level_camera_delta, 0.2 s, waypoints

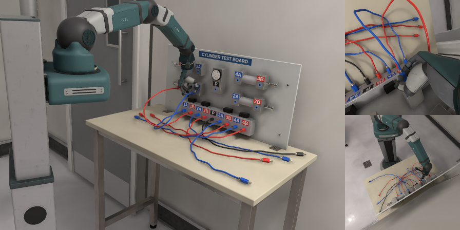R 129 392 1562, 66 75 -7, -68 63 38, 3, tips 19 34 106, 18 58 107, 6 45 62. Base. Camera 1396, 2 31 95, 100 -5 0

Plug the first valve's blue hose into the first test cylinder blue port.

R503501503500500500497t501511494i502490494m500500500 B500500500
